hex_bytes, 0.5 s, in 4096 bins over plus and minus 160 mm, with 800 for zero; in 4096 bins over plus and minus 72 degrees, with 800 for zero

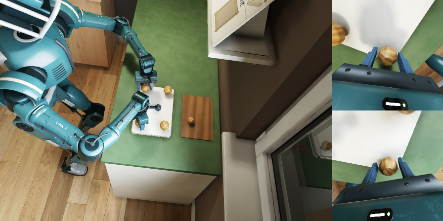R -11 1116 598, 1 100 0, 38 -1 -93, 56. L 7 1117 816, 0 100 -1, -99 0 -14, 56. Base. Camera 1165, 9 85 52, 99 -11 0

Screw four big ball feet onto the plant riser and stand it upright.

7FB80380180B800CF3A6F8007FC8007FA803DBBA6F800800800
